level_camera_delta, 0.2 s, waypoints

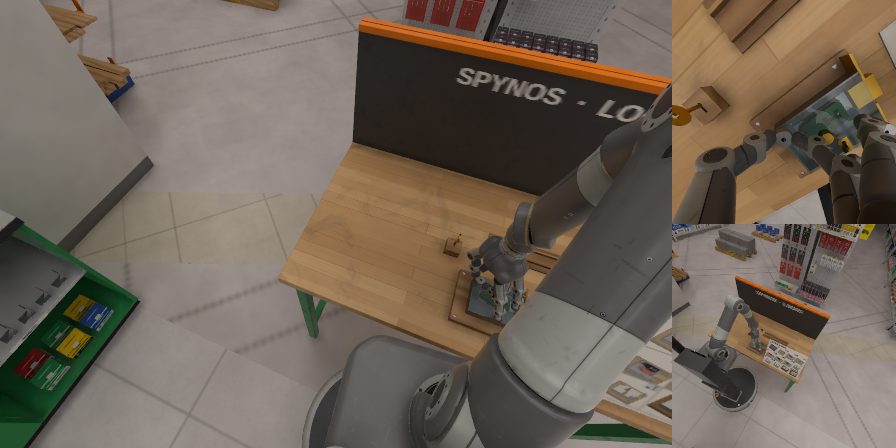R 398 810 339, 0 100 1, 45 0 -89, 19, tips 0 -22 176, 30 99 175, 0 19 178, -30 101 174. Base. Head 17 58. Camera 1736, 0 84 54, 100 0 0

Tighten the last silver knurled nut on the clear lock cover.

R500499500500579500503t500498500i500500500m500502500r500501500
